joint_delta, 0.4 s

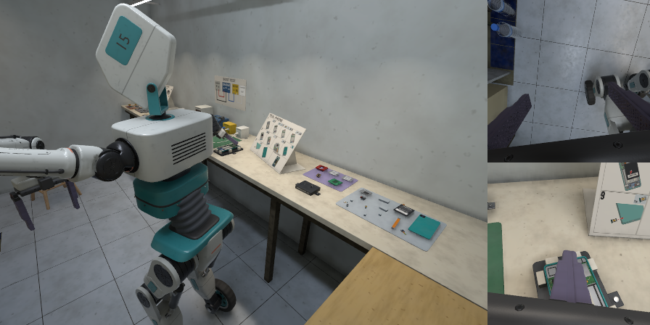R joints 55 23 70 57 91 72 65, 263 -808 847, -50 -59 -63, -76 65 -1, 0. L joints -5 112 4 138 103 -73 48, 288 329 914, 0 0 -100, 0 -100 0, 128. Torso joints 319. Base. Camera -619 563 1446, 46 -78 -42, -85 -52 2

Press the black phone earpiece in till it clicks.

R496504507484505498507500 L492505510500504502503500 B500500500
